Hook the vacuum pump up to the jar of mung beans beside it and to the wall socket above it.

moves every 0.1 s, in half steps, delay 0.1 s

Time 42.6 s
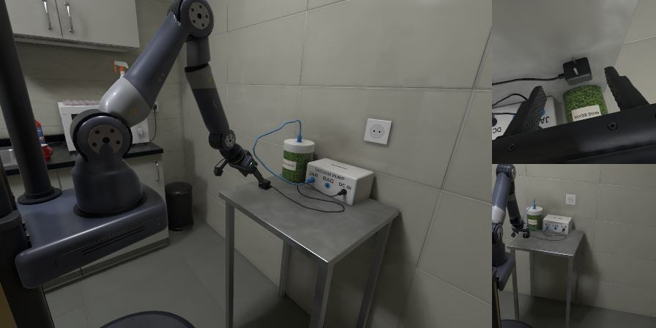C519 R512585464549573548430500571075e464462420

R516506514
hold
R500498500
R500498498
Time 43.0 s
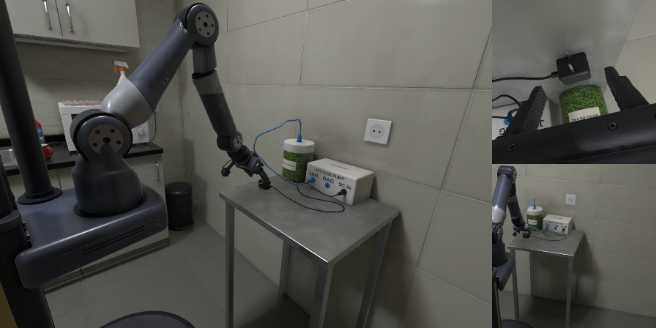C519 R516587468548573548430500571075e466465422

R500498498500500500491
R504504500502500500500
R508510506504500498492
R512518510
R514520514502502498500
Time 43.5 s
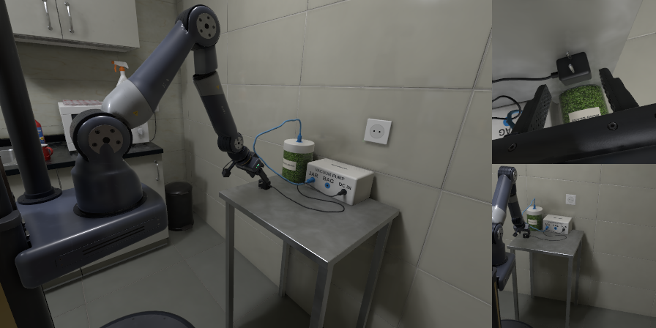C519 R517589469549572549430500571062e468467424

R514520514
R512518512
R510516510
R508512508
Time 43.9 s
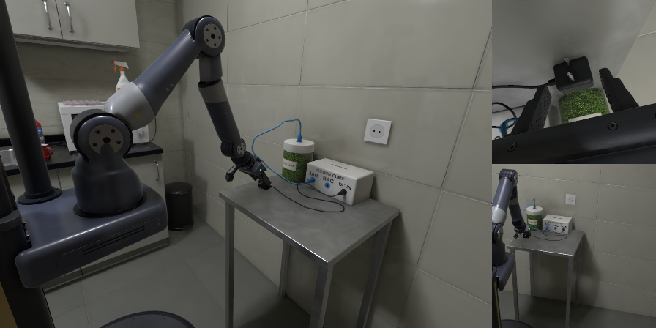C519 R520593472550572549430500572062e471472427

R506508504
hold
hold
R500498500500500500460
